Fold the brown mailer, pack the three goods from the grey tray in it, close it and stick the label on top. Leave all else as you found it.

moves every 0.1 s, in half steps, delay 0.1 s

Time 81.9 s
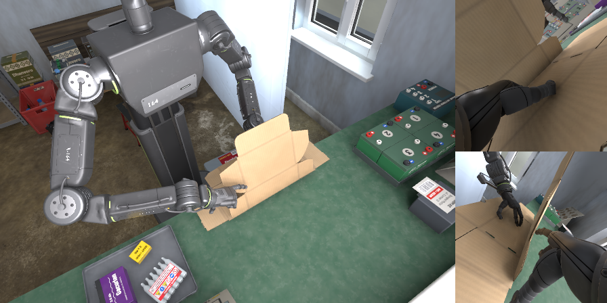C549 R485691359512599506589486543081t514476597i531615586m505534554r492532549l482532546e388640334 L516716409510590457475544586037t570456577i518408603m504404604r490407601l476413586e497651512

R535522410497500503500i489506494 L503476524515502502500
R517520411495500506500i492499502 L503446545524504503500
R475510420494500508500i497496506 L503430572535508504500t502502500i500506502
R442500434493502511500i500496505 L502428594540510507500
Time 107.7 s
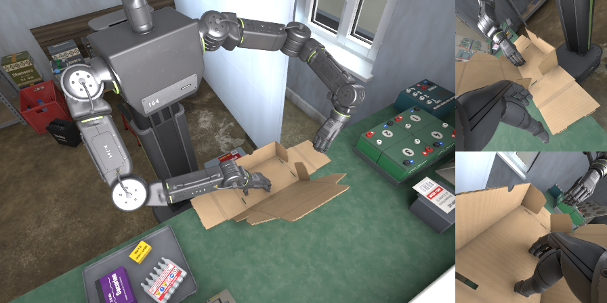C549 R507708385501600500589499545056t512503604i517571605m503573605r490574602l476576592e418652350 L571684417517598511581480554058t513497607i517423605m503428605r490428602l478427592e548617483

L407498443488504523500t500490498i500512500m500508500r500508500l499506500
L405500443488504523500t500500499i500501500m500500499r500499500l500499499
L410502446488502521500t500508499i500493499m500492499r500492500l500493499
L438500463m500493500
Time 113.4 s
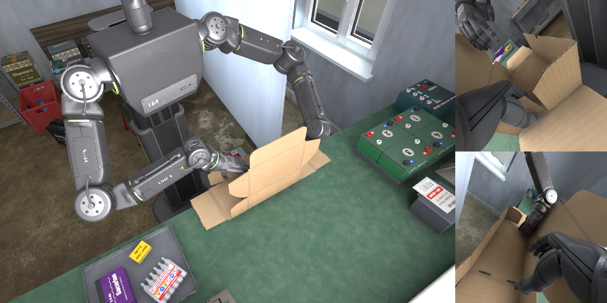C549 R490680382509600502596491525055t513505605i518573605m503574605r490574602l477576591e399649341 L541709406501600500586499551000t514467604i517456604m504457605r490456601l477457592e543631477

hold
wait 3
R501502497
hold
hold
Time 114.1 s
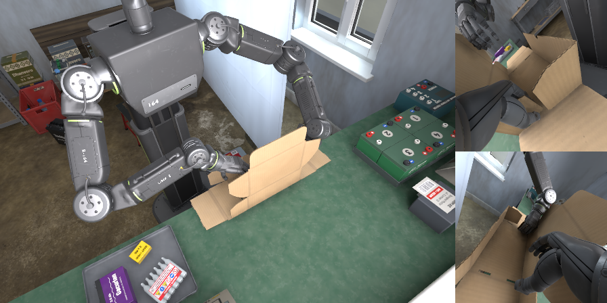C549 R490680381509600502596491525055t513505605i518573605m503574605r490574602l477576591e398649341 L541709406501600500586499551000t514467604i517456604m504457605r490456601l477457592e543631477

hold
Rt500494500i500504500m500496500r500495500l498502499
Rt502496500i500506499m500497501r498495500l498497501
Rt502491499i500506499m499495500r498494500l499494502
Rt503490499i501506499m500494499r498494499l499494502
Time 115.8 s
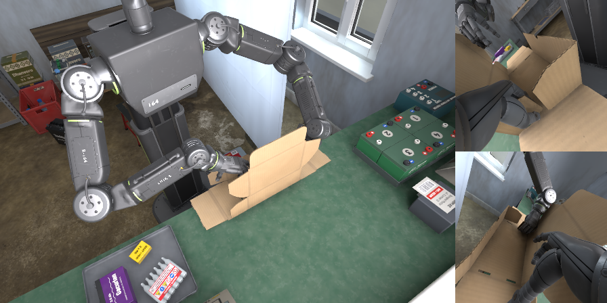C549 R491680381509600502597491524081t515477598i521601597m504548598r489548596l477550594e398649341 L541709406501600500586499551000t514467604i517456604m503458605r490456601l477457592e543631477

R594466534500528494500i501511490m501490491r502490492l504490496e594516540 Lt504467480
R600466526500526492500i501511490m500491491r501491491l503492496 Lr500502499
R587476492500520494500i501507493m500492490r501491491 Lr500501500
R570490455m500493490r501492490l502497497
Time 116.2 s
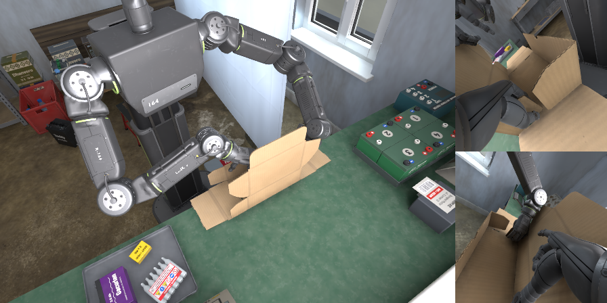C549 R505674386512599501599488510081t514474596i522618585m504534586r491533585l482535590e413651348 L541709406500600500586500550000t514466604i517457604m502458604r490458600l477459591e543631477

R556504430m500494489r501493490l502497497
R549514422m500495489r501494490l502496497
R545524423m501497491r501495489l502497497
R538530434m500499493r501497491
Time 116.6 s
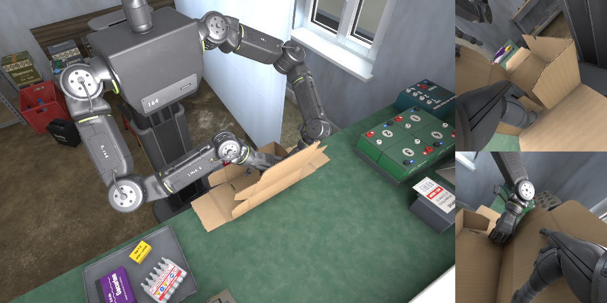C549 R517674377513599501599487506081t514474595i522620582m504525572r492524573l484529585e420648347 L541709406500600500586500550000t514466604i517456604m502459604r490458600l477459591e543631477

R526524454m500501495r500499493
R507510483m500502496r500501495
R483486526m500502496r500501496
R458472559m500502496r500502496
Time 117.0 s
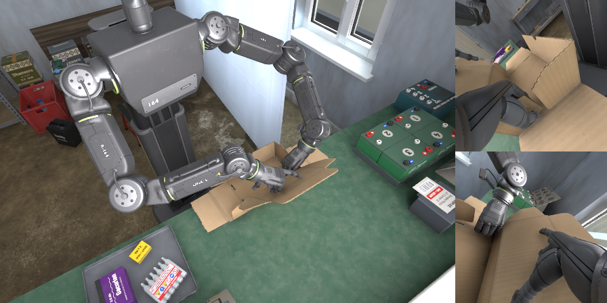C549 R522678368514599501599486506081t514474595i522620582m504525564r493522563l486527583e421647346 L541709406500600500586500551000t514466604i517456604m502459604r490458600l477459591e543631477

R430476557500494506500m500502496r500502496
R408488535498490515500m500503497r499502496l500500499
R393504506498484521500m500503497r499502496l501499498
R386514489497482524500m500503497r499502497l501499499e430480457
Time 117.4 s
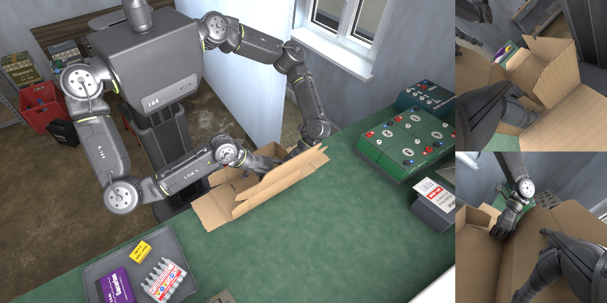C549 R511674376511599500599489508081t514474595i522620581m504528559r493524557l486528583e416648345 L541709406500600500586500550000t514466604i517456604m502459604r490458600l477459591e543631477

R385518479498480526500m500503497r500503497e427470453
R386520477496480528500m500503497r500503497e430454448
R388520470496480528500r500503497e432444450
R390522463495482531500r500503497e438432448
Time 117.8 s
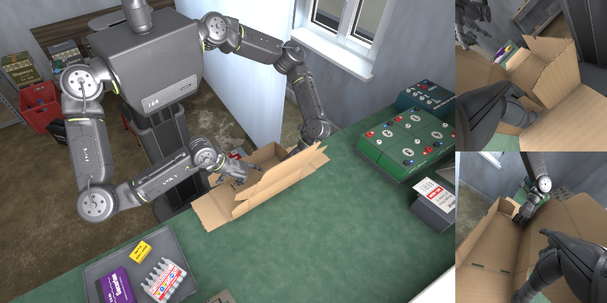C549 R490677373497600498598504519081t514474595i522620581m504533555r492528553l486527582e402644338 L541709406500600500586500551000t514466604i517456604m502459604r490458600l477459591e543631477

R395522453493482531500r500503497e441436458
R401522443492482534500e447434464
R405524437492482534500e451436469
R412528433490482535500
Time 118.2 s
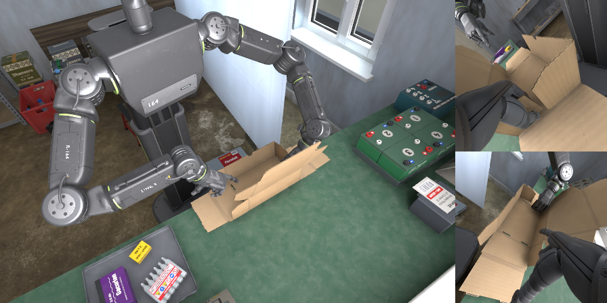C549 R470681365479598492593522530081t514474596i522620581m504534554r492531549l486527582e391633330 L541709406500600500586500551000t514466604i517456604m502459604r490458600l477459591e543631477

R451552429490484530500
R494572426492486528500
R536570420492490521500
R557552422493494513500
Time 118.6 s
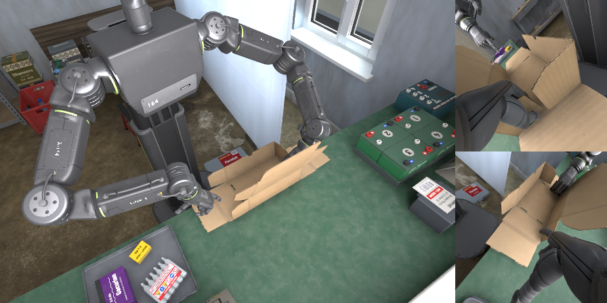C549 R460689352463591484584541537081t514474595i522620581m504534554r492532549l486527582e388627327 L541709406500600500586500551000t514466604i517457604m502459604r490458600l477459591e543631477

R569532453
R566520496499498498500
R537518537500498494500
R502524560503500491500
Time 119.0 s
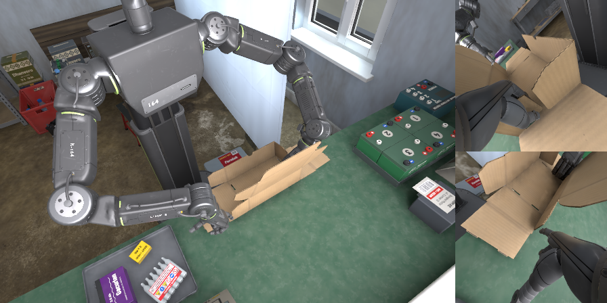C549 R470697343458589481580546538081t514474596i522620581m504534554r492532549l486527582e400630328 L541709406500600500586500550000t514466604i517456604m502459604r490458600l477459591e543631477

R479526575
R477522580501504496500e489522512
R491516585500514500500i502500499e507524515
R506512586500526500500i504501499e523528520
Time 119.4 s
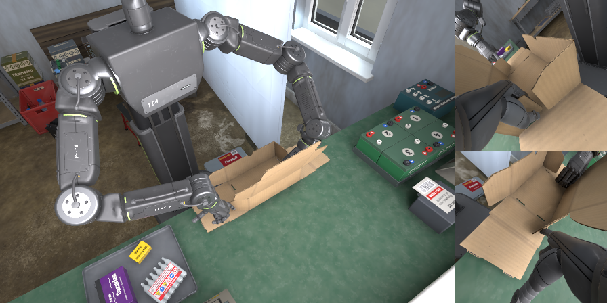C549 R469701355462591482582542538081t514474596i521620581m504534554r492532549l486527582e399634331 L541709406500600500586500550000t514466604i517457604m502459604r490458600l477459591e543631477

R521508581502534499500i506501498e539520517
R529506573502540499500i506501499e550508512
R533504565502542499500i506501499e559496509
R537504560500544500500i505501498e566490509
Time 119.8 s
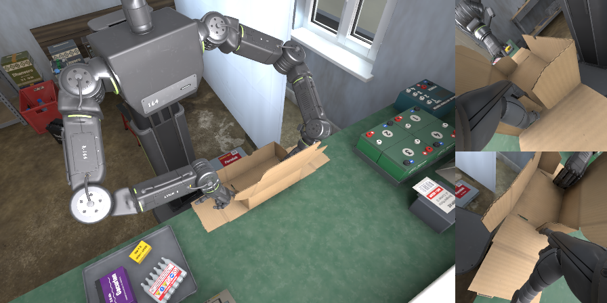C549 R471703369459591490588542521081t514474595i523618583m504534554r492532549l486527582e405638334 L541709406500600500586500550000t514466604i517457604m502459604r490458600l477459591e543631477

R541502552500544500500i504506492e568486510
R540502542500542500500i500508489e564484510
R529500525500528500500i495507491e542488506
Ri491503497e520492502
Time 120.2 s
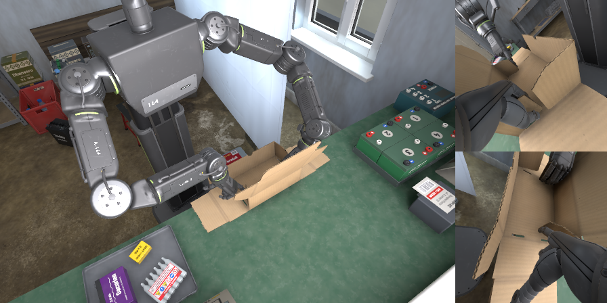C549 R478703379458591502591542496081t514474595i526621580m504534554r492532549l486527582e417636335 L541709406500600500586500550000t514466604i517456604m502459604r490458600l477459591e543631477

Ri490497504
Ri492496505
Ri498496505
Ri506496506
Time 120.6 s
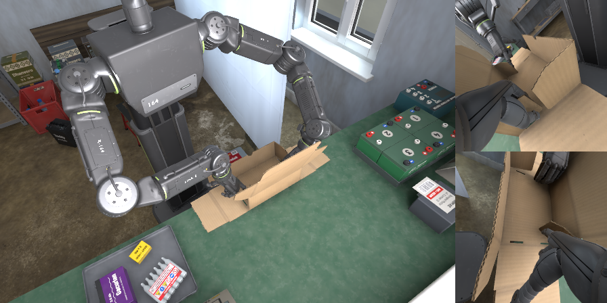C549 R480703381458591504590542491081t514474596i516621581m504534554r492532549l486527582e419635336 L541709406500600500586500550000t514466604i517456604m502459604r490458600l477459591e543631477

Ri511496504
Ri511499501
R508502506500510500500i512503495e511496501
R522502516500524500500i507504495e533488506
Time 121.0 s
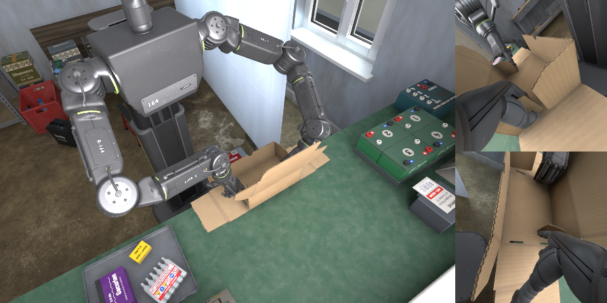C549 R480703381458591504590542491081t514474595i525615588m504534554r492532549l486527582e419635336 L541709406500600500586500550000t514466604i517456604m502459604r490458600l477459591e543631477

R538500520500536500500i499505494e546488513
R545500517500544500500i489505494e544498522
R548500512500546500500i489505494e537510526
R549500508500546500500i489505493e532514528
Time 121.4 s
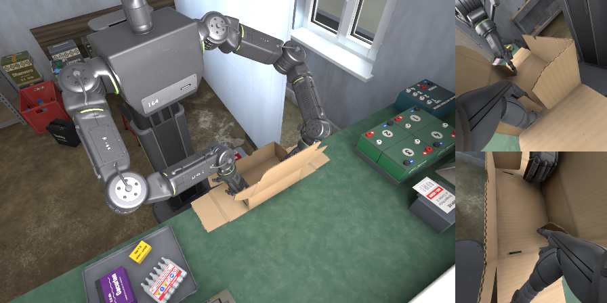C549 R485703384459591512587542474081t514474595i526619583m504534554r492532549l486527582e426634338 L541709406500600500586500550000t514466604i517456604m502459604r490458600l477459591e543631477

R539500505499536498500i490504493
R523500501499522498500i495504494
Ri502504494
Ri510504495
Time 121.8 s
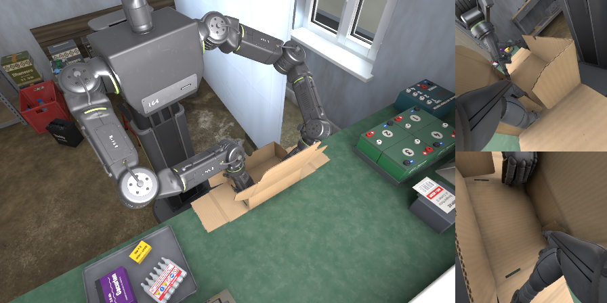C549 R492703386463591521578542455081t514474596i515621581m504534554r492532549l486527582e431636342 L541709406500600500586500550000t514466604i517456604m502459604r490458600l477459591e543631477

R496500495500492500500i512504495
R486500490500478500500i512503494
R475500487500464500500i510502494
R468500485500458500500i504502495
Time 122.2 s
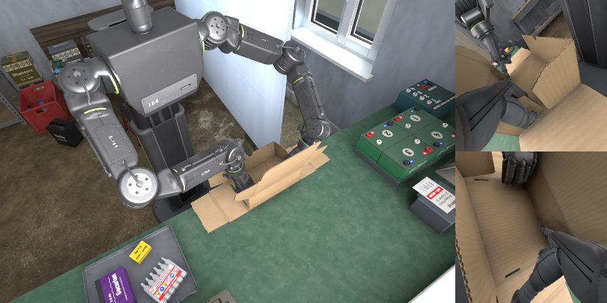C549 R492703385463591520580542458081t514474595i527623578m504534554r492532549l486527582e430635342 L541709406500600500586500550000t514466604i517456604m502459604r490458600l477459591e543631477

R468500485500458500500i495498502
R468500485500458500500i488495508
R468500485501458502500i488497505
R469500487501458502500i488496505e482476476
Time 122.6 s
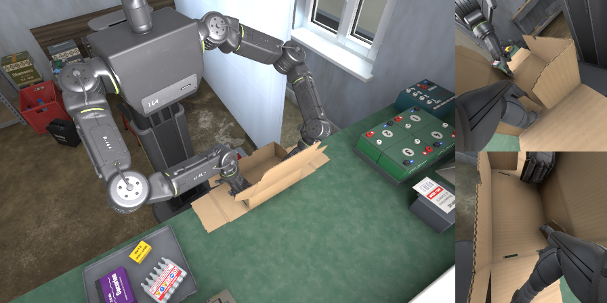C549 R486703382459591509589542480081t514474595i525621579m504534554r492532549l486527582e426633337 L541709406500600500586500550000t514466604i517456604m502459604r490458600l477459591e543631477

R467498481500458500500i491496504
R461500470500460500500i497496505
R457500461500460500500i505502499
R453500458501458502500i508504496
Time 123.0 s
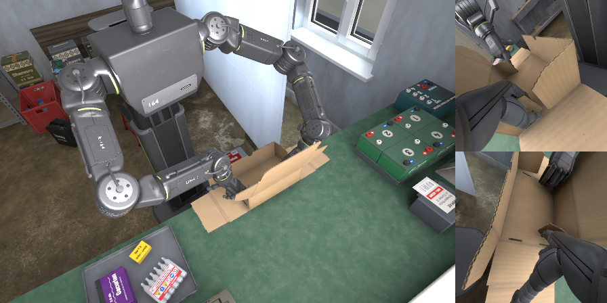C549 R479703378459591498591542504081t514474596i514616585m504534554r492532549l486527582e421629333 L541709406500600500586500550000t514466604i517456604m502459604r490458600l477459591e543631477

R456498453501462502500
R460494445501472502500i503502498
R465490440500482500500i502501499
R466486437500486500500i501500500
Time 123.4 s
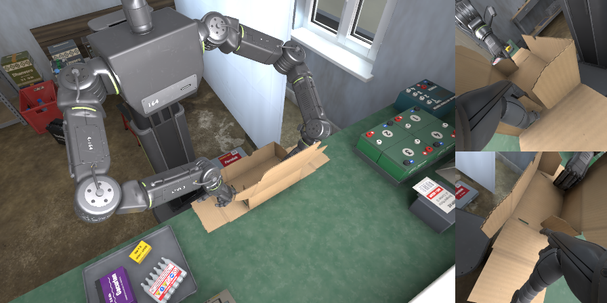C549 R471703369460591488587542525081t514474595i521621581m504534554r492532549l486527582e413624328 L541709406500600500586500550000t514466604i517456604m502459604r490458600l477459591e543631477

R454484453501488502500e450466480
R430480484e438470482
R414480518e434484489
R411486544e436498495
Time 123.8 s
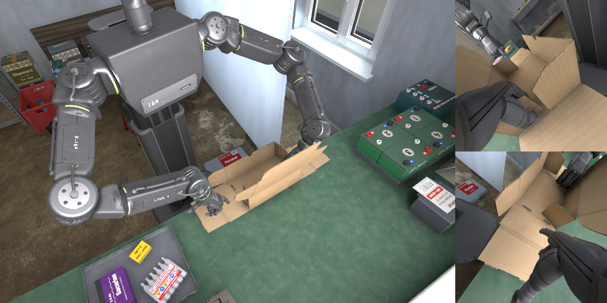C549 R463700360461591485585542532081t514474595i522621581m504534554r492532549l486527582e403618324 L541709406500600500586500550000t514466604i517456604m502459604r490458600l477459591e543631477

R419496565500498500500e455512503
R432508579
R442514589501496502500
R447516592
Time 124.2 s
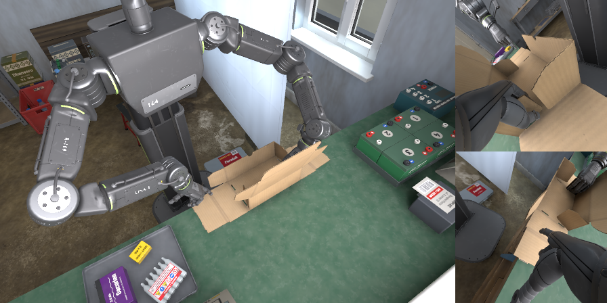C549 R448699370462591484585541533081t514474596i522621581m504534554r492532549l486527582e393619324 L541709406500600500586500551000t514466604i517456604m502459604r490458600l477459591e543631477

R476518577
R527520548500504500500
R566516509
R575508471500502500500
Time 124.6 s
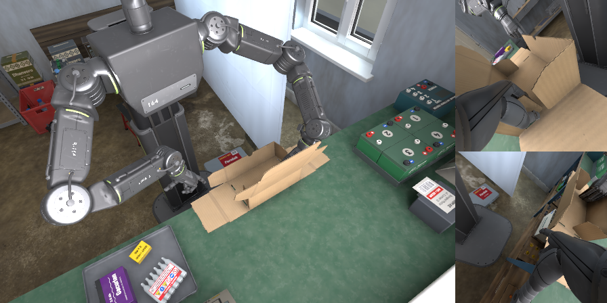C549 R443702384461591484584542533081t514474595i522621581m504534554r492532549l486527582e396628327 L541709406500600500586500551000t514466604i517456604m502459604r490458600l477459591e543631477

R568500450500496500500e537472491
R566494444500492500500
R572494455500488500500
R580494469500488500500i498501499
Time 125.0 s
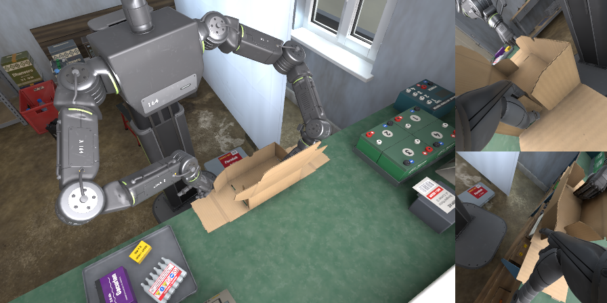C549 R456703377461591484584542534081t514474595i524620582m504534554r492532549l486527582e405625327 L541709406500600500586500550000t514466604i517456604m502459604r490458600l477459591e543631477

R585496491499488498500i496501498
R586498513499488498500i495502497
R568498523i495503496
R539500517i498504496
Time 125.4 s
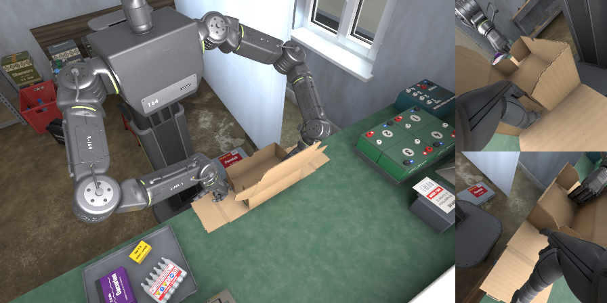C549 R470702374462591481581542541081t514474596i521619582m504534554r492532549l486527582e416624329 L541709406500600500586500550000t514466604i517456604m502459604r490458600l477459591e543631477

R513500509499498498500i502502498
Ri506501499
Ri509498501
Ri510497502
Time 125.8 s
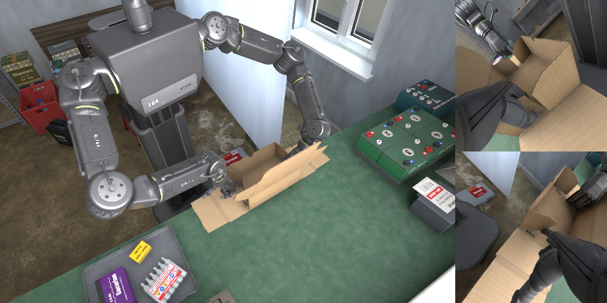C549 R475702376463591480580542543081t514474595i520622580m504534554r492532549l486527582e420624331 L541709406500600500586500550000t514466604i517456604m502459604r490458600l477459591e543631477

Ri508496503
Ri502498502
R501500502i495498503
Ri489498503
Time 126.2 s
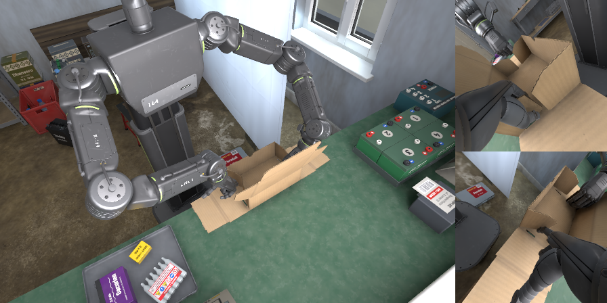C549 R475702376463591480580542543081t514474595i529617583m504534554r492532549l486527582e420624330 L541709406500600500586500550000t514466604i517456604m502459604r490458600l477459591e543631477

Ri489499501
Ri489502498
Ri494505495
Ri501507492
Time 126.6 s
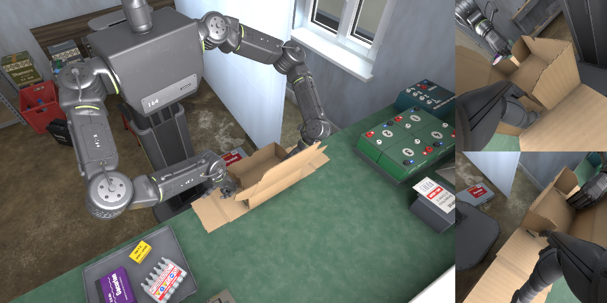C549 R475702377463591480580542543081t514474596i516616586m504534554r492532549l486527582e420625331 L541709406500600500586500550000t514466604i517456604m502459604r490458600l477459591e543631477

Ri511507491
Ri512504495
Ri512503495
R512500513500496500500i512503494
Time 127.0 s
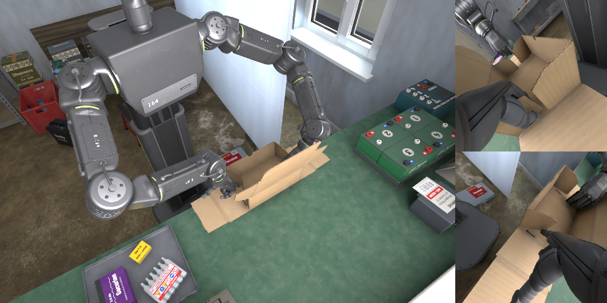C549 R475702377463591480580542543081t514474595i522622580m504534554r492532549l486527582e420624331 L541709406500600500586500550000t514466604i517456604m502459604r490458600l477459591e543631477

R530502537500488500500i508503494
R538502555500484500500i501504494e557506528
R528502565500486500500i492504494
R514502552i489504495
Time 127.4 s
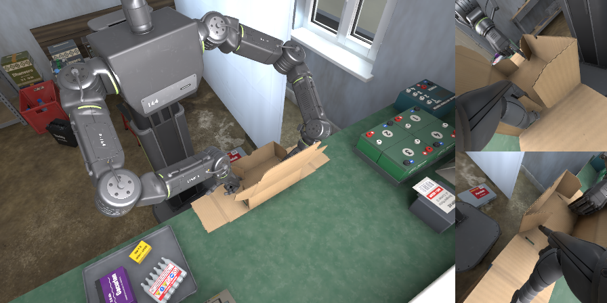C549 R479702382464591477578542547081t514474596i531624576m504534554r492532549l486527582e426626333 L541709406500600500586500550000t514466604i517456604m502459604r490458600l477459591e543631477

R503502530502496499500i489502497
Ri489500498
Ri495497504
R495498483500504500500i503493510
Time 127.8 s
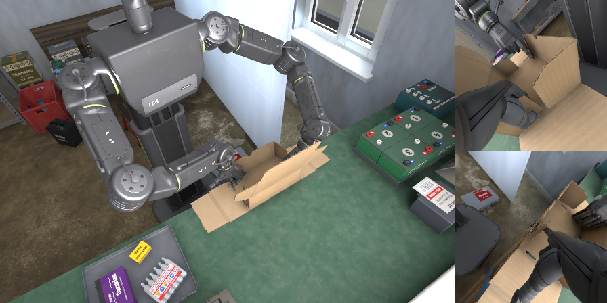C549 R481703388465591477576542550081t514474596i516627572m504534554r492532549l486527582e430627336 L541709406500600500586500550000t514466604i517456604m502459604r490458600l477459591e543631477

R487496450500508500500i510490513
R471496427500512500500i510489512
R452498427500514500500i510490509
R435498445501514502500i504500500
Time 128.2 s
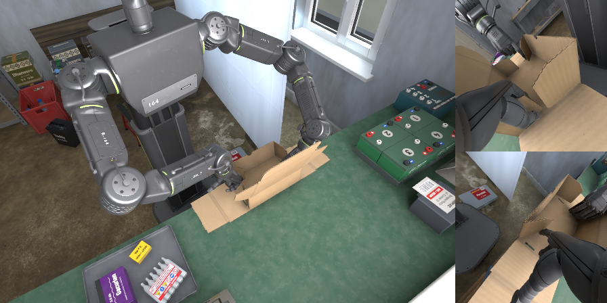C549 R479702381465591478578542547081t514474595i522616585m504534554r492532549l486527582e425625333 L541709406500600500586500550000t514466604i517456604m502459604r490458600l477459591e543631477

R427498466501510502500i499506494
R426496483498508501500i496507493e437488478
R425496494498508501500
R421488510503506495500i498502498
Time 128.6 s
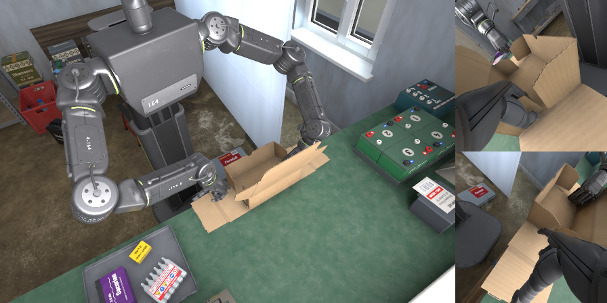C549 R466702374463591481581541541081t514474595i524619583m504534554r492532549l486527582e412623327 L541709406500600500586500550000t514466604i517456604m502459604r490458600l477459591e543631477

R415476530510502484500
R430472559513500475500
R468484587513500475500
R514500598512502477500
